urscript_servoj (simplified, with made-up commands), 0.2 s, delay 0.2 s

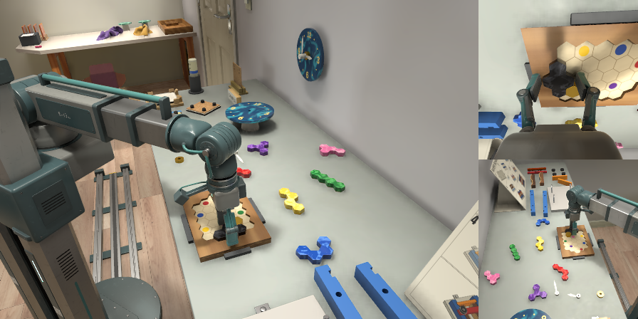R joints 90 90 77 77 0 -90 -50, 49 -614 946, 0 0 -100, 64 76 0, 63. Torso joints 687. Base. Camera -442 -978 1497, 72 47 -51, 52 -85 -5
servoj([1.5725, 1.5653, 0.077, 0.077, 0.0023, -1.5632, -0.8727])
rq_move(89)
set_torso([0.687])
set_base([0.000, 0.000, 0.0000])

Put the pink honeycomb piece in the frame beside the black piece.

servoj([1.5386, 1.5998, 0.079, 0.079, 0.0019, -1.5982, -0.8212])
rq_move(73)
set_base([0.000, 0.000, 0.0001])
